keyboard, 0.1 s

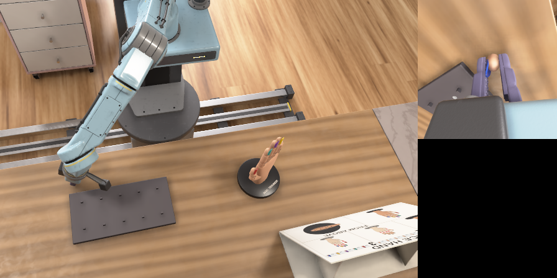R -292 1107 467, -25 97 3, 14 1 99, 15. Base. Camera 1129, 9 87 49, 100 -10 0

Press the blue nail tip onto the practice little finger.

> d10 r8 w9 q1 x15
